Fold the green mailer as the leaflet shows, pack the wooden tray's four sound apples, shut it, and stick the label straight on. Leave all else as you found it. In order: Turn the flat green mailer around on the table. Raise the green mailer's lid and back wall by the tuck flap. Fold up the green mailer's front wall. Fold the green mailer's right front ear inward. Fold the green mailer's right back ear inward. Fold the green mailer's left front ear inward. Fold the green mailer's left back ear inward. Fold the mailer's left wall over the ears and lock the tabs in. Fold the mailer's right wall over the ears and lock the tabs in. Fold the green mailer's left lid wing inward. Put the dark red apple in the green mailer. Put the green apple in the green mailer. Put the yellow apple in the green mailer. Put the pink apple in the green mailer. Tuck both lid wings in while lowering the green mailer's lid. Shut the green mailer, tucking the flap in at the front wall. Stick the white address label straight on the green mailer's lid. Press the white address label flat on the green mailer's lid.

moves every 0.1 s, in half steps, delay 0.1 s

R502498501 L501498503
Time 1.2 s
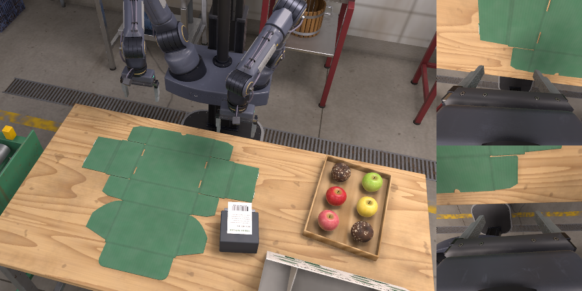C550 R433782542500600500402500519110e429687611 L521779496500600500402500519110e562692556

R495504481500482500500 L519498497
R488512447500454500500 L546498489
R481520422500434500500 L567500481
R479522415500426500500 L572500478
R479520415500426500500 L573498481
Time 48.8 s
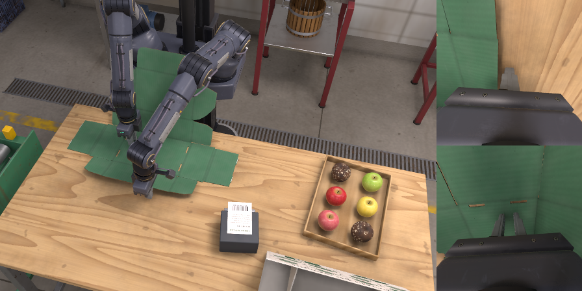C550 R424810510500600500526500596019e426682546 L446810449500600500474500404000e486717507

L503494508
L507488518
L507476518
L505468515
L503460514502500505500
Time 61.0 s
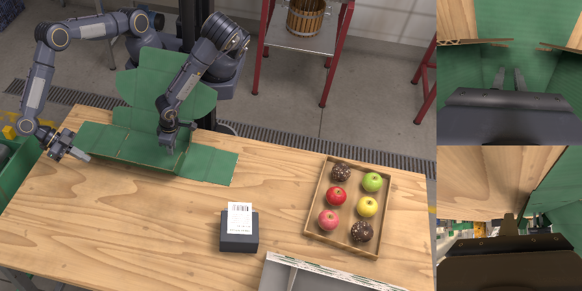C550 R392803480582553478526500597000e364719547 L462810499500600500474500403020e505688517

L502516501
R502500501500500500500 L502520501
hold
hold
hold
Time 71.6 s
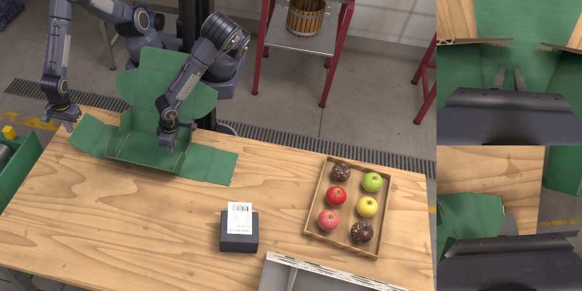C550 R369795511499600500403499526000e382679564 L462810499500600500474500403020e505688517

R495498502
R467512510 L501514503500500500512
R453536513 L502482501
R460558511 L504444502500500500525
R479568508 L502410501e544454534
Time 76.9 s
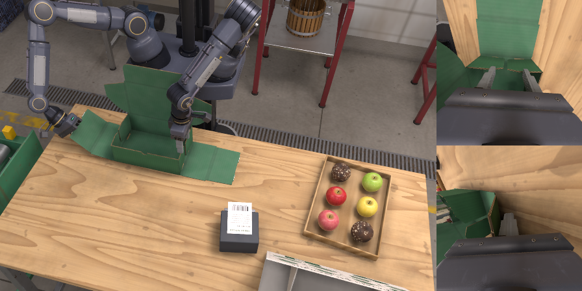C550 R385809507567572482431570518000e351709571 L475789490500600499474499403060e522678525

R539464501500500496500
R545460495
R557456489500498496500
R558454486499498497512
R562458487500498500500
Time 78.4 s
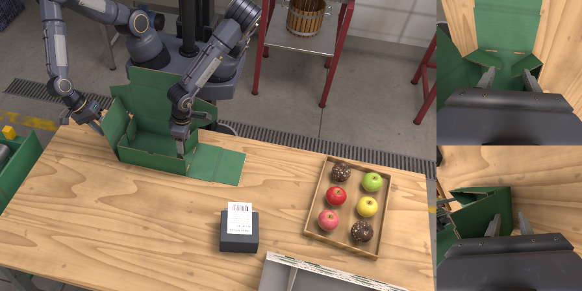C550 R406789502557581485421559520038e366688569 L475789489500600498475498403062e522678525

R523496497505500515506 L501508507504500500505
R544494493510500533518 L501506507
R550496491510500543500
R535502493511500546530
R521508496512500544500
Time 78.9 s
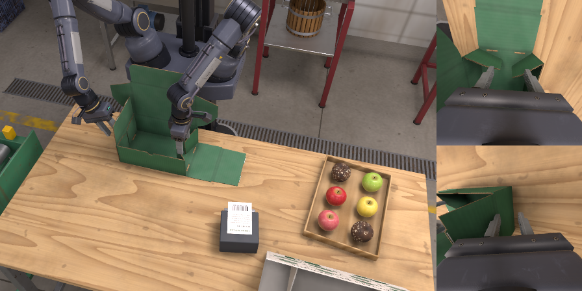C550 R413788501534594491409535524048e382680562 L475789490500600499475499403067e522678525

R517516496511500541530
R508528501510500539500
R502538501509500536500 L502500501
R497540503506500526500
R497548503502500516500
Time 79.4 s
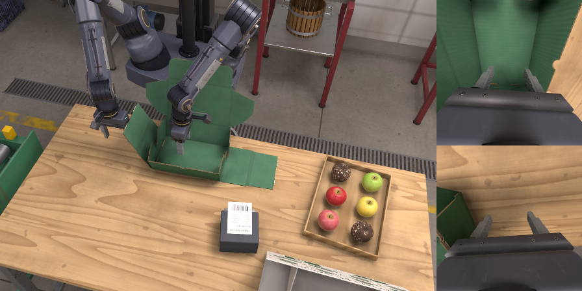C550 R415795500503600500403503525078e401679553 L475790490500600500475500403067e522678525

R497552503
R499548502501500503497
R499536502
R499520502500500500474
R501508503
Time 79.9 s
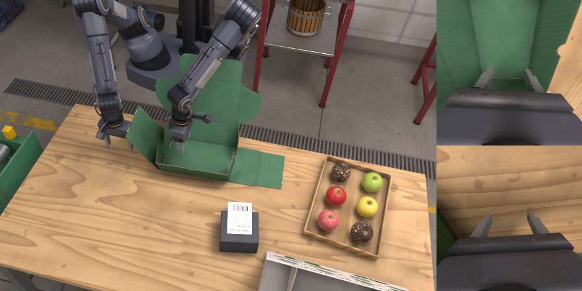C550 R414806500500600500403500525069e404684546 L475790490500600500475500403067e522678525

hold
hold
R499498502500500500476
hold
R499496502500500500469
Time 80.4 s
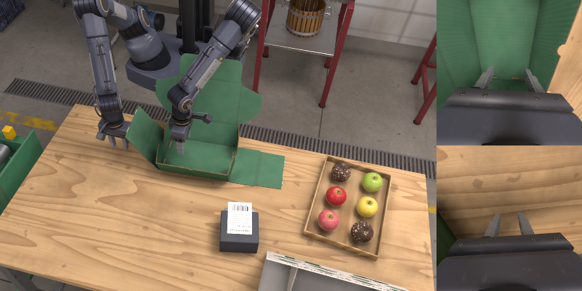C550 R414806501500600500403500525028e404684546 L475790490500600500475500403067e522678525

hold
R502494501498500499485
hold
R499496502
hold
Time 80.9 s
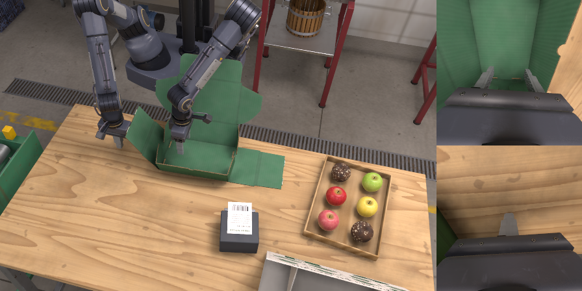C550 R414805500500600500403500525000e404684547 L475790490500600500475500403067e522678525

hold
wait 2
R490500504498500495500 L499474502
R475502507497500486500 L498448504500500500533
R458502513495500476500 L485436511
R444504515492500468500 L475444518
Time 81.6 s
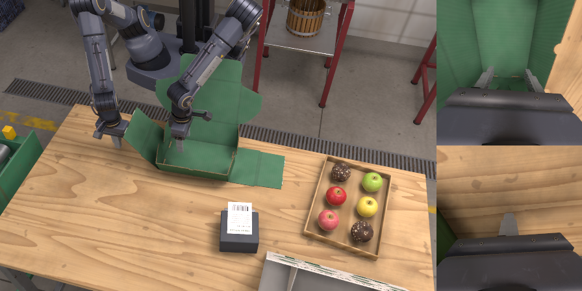C550 R411806501507600499403507525000e394685549 L475783490500600500475500403067e523675529

R431504519490500463500 L479466515
R424504520489500459500
R422504519488500456500
R420504520488500456500
R419504522488500456500
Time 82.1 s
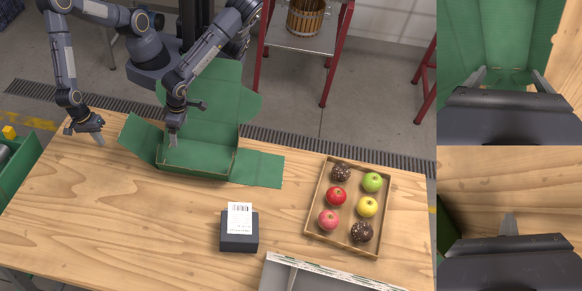C550 R393807506540591490412542523000e362696565 L471778492500600500475500403100e523674531

R419502522488500456500
R419502522488500456500
R424500520489500459500
R451500514492500473500
hold
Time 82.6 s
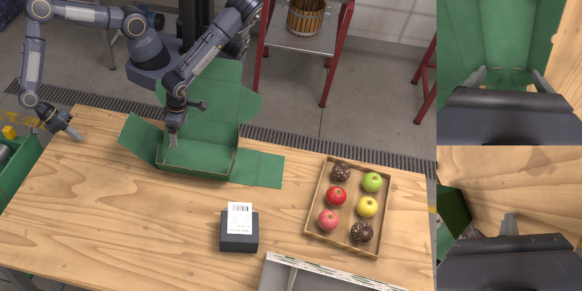C550 R372807511571568481434573517000e345715578 L471778492500600500475500403100e523674531

L504498502
R504498502502500501500
hold
hold
B500501500
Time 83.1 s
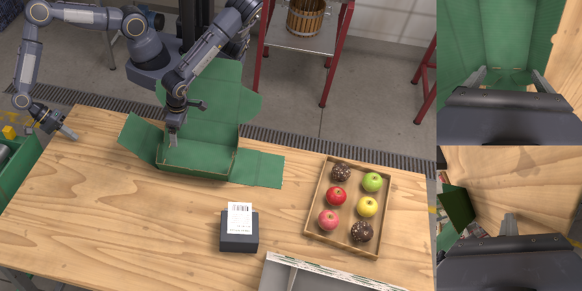C550 R372807511572567481435574517000e345715578 L471778492500600500475500403100e523674531

B500508502
B499523505
B499539509
R509496499 B498551512
B498557514
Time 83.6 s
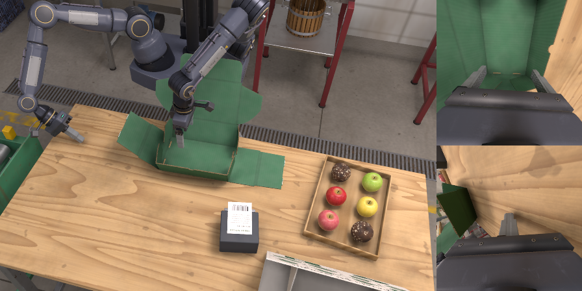C550 R384807507572567483435574516000e359715572 L484777490500600500477500403100e538674529

B497558514
B498552512
B498541510
B499526506
hold
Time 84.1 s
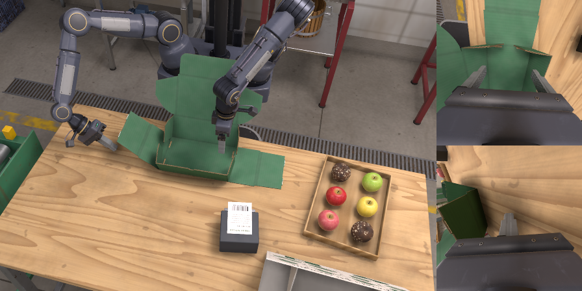C550 R414807498573567486434574513000e384715563 L515778485500600500481500402100e564674527

hold
hold
hold
hold
hold
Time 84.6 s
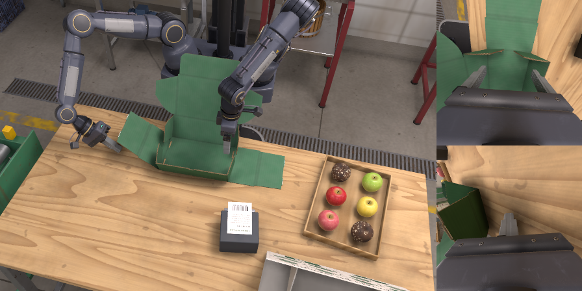C550 R415807498573567486434574513000e384715563 L515777485500600500481500402100e564674527

hold
hold
L516506509497500501505
L532512518496500500509
L540516523496500500500
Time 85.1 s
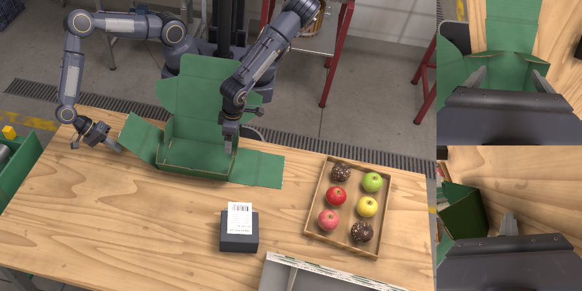C550 R415807498573567486434574513000e384715563 L517779486500600499481499402100e565673527

L537516520497502501500
L525514513497502501500
L510512507497500501500
L501518503491500501500
L500526500486500503500
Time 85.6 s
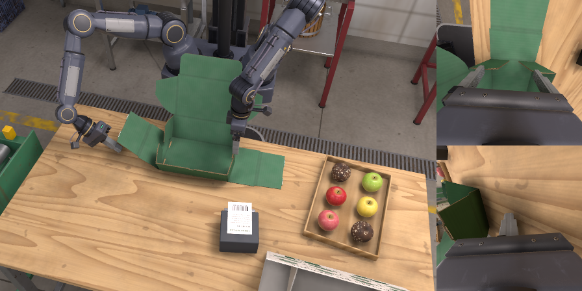C550 R415807498573567486434574513000e384715563 L523783489499600495480495402109e568672530

L500520496488500503500
L501512492
L500514480496498500500
L497516471491500501500
L497516466486500503500
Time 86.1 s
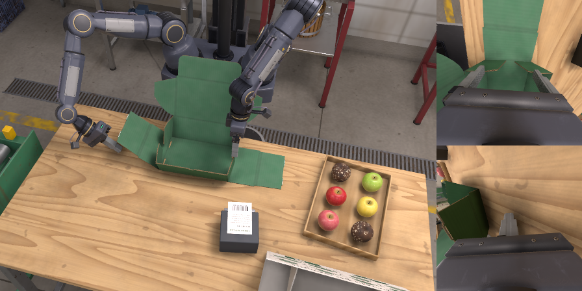C550 R415808498573567486434574513000e384715563 L522785485498599489480489403107e566672529

L498518469486500503500
L500520480501500498500
L502522494515500495500
L504518502514500497500
L504512506504500500493
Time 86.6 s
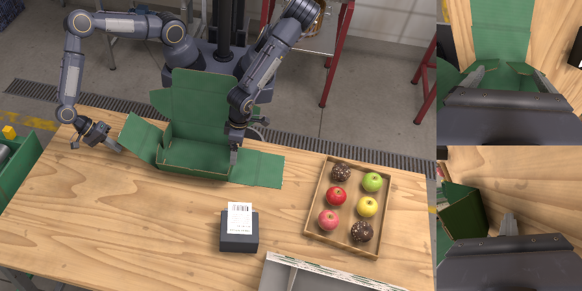C550 R415808498573567486434574513000e384715563 L521787480498600493480493402107e565675525

L503512508
L503514512498500499481
L502516516
L503516514501500498481
L500516515505500498500
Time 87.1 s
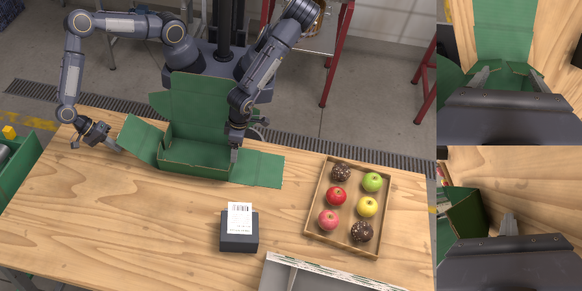C550 R415807498573567486434574513000e384715563 L521788482499600493480493402080e565676524

L500512515507500499494
L497514516509500499500
L497514512509498499500
L500514511507498499500
hold
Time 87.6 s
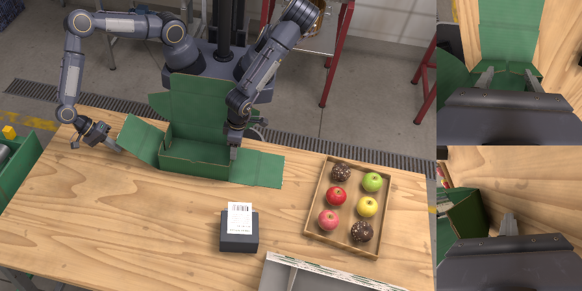C550 R415807498573567486434574513000e384715563 L520789484499600499481499402067e564677523

hold
R530492502
R558486501500502500500
R578478496499502502500
R576476491500502504500
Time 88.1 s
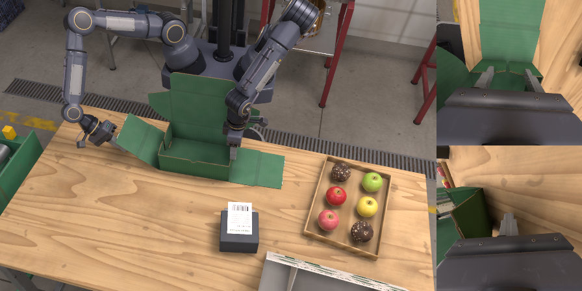C550 R424805498573567485434574513000e386712563 L520789484500600499481499402067e564677523

R570472488500500504500
R565472491502500505500
R553468492
R549466492501498503510
R548470494 L502514505
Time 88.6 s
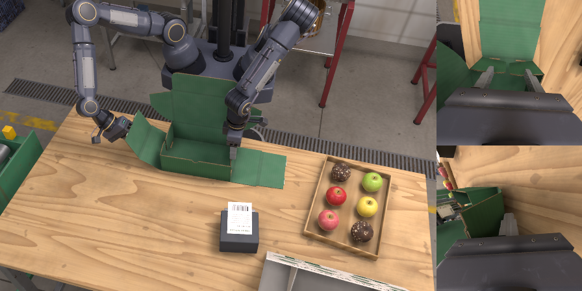C550 R437797495570570485432572514000e391703561 L520789484500600499481499402068e564677523

R544476495501498503519
R541484496502500505500
R539492495501498507508
R536496498503498508500
R529496499504498510512
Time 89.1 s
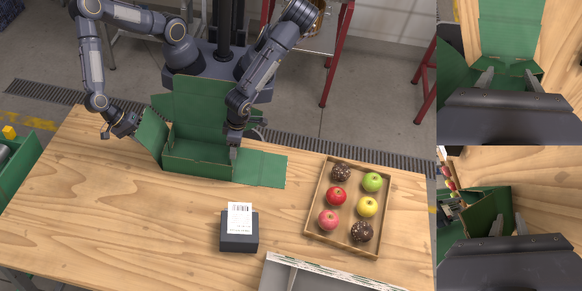C550 R445792493568572486430569514026e396697559 L520789484499600499481499402067e564677523

R520486498505500519500
R516480498504500526500
R509486499503500519500
hold
R499498502
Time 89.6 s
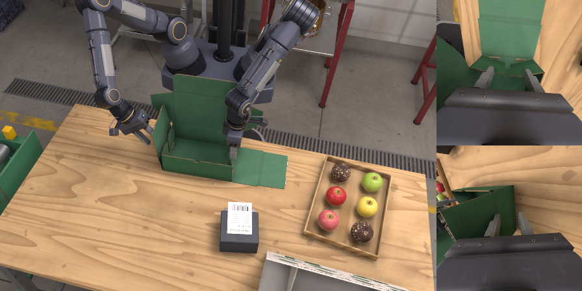C550 R448789493558581487421559516038e403689558 L520789484499600499481499402067e564677523

hold
hold
L509512504
R504498500 L512512503
R512498498500498500500 L516512504
R519500495501498503503 L516512503
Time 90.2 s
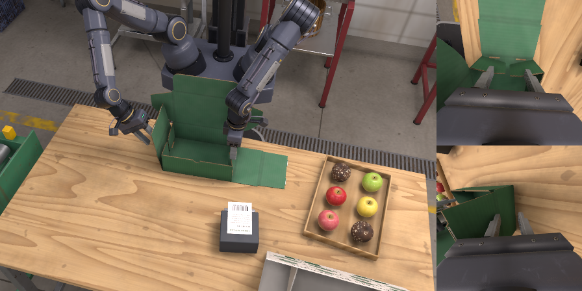C550 R449788493558581488421559516038e403689557 L521789484499600499480499402067e565677523

R526498494502498510500
R530496495504500517506 L511514505
R530494495504500521500
R532496496503500523513
R536500496506500531500
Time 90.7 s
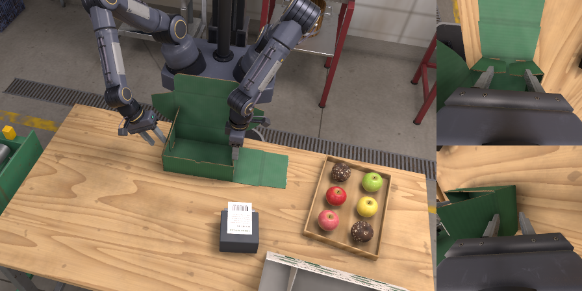C550 R454788491546588490413547517054e412684553 L522788484500600499481499402069e565676523

R536502498507500535500
R529500497505498524500
R519502501502498510500
hold
hold
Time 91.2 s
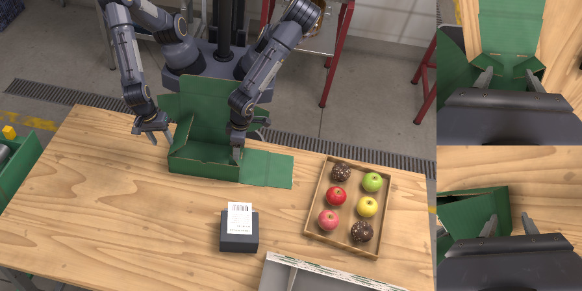C550 R457788490530595494407530519053e423679550 L523789484501600500481500402071e565677523

R506500502501498498500
R499494502501496498500
R504480502
R513464499500498500504 L497510503501500503503
R523458497 L499510502e505508489
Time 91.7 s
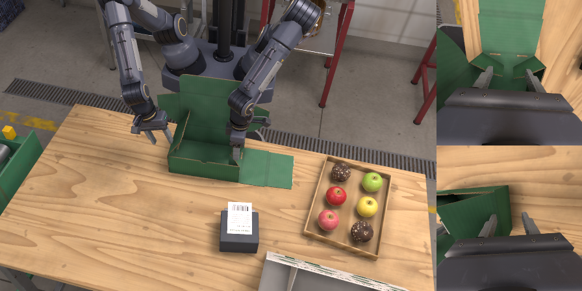C550 R458784490530595495406530517055e423678551 L523789484500600500481500402070e565677523

R528460496498500499507 L501510503500500500503e506508492
R529482497499500497500 Le500506494
R529508497501500498506
R528528496 L503510503
R522534499
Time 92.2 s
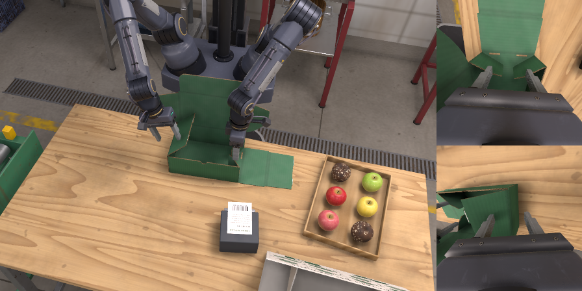C550 R464782489530595495406531517066e426677550 L523789484500600499481499402073e566677523

R512524498
R504512502
hold
hold
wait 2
R499512502501500509504
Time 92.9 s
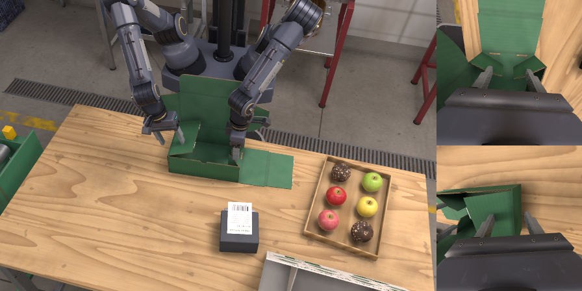C550 R466785489531595494407531517066e426679548 L523789484500600500481499402072e566677523

R500522500504500517508
R500528500505500524500
R497528501505500528512
R495530502505500530500
R494534504505500530500
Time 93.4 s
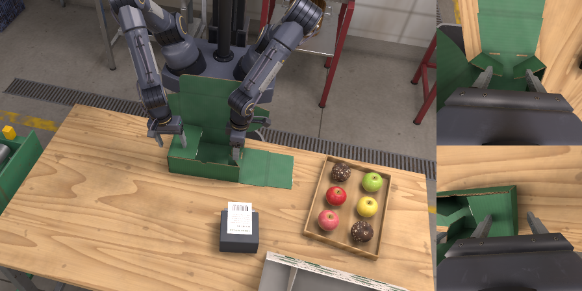C550 R466789488518598497403518518078e434679544 L523789484500600500481499402072e566677523

R494542504505500524500
R495552502504500517500
R496554500
R497550501500500504497
R498534504
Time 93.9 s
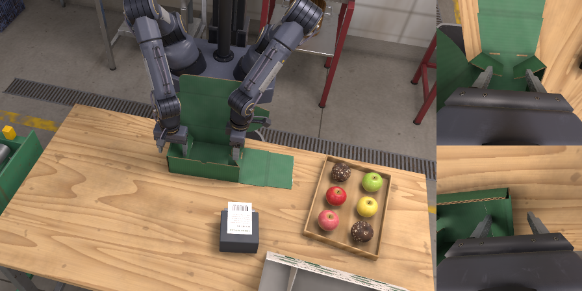C550 R465801489501600500402501518079e445683536 L523789484500600500481500402073e566677523

R498522504
R499510502
hold
hold
R499500502500500500476
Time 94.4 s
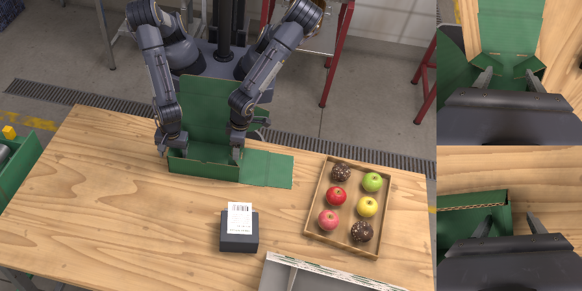C550 R465806489500600500402500518076e446685533 L523789484500600500481500402073e566677523

hold
hold
hold
R499498502500500500476
R499496502
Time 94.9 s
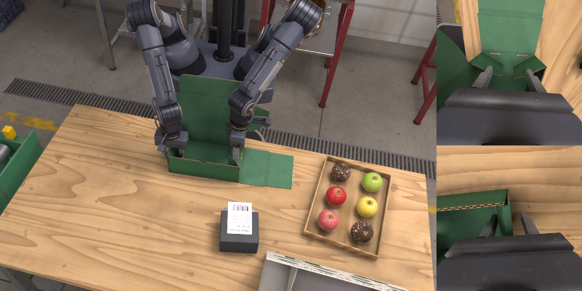C550 R465806489500600500402500518046e446686533 L523789484500600500481500402073e566677523

R499496502500500500469
R497494501
R496494500499500502483
hold
R500494500
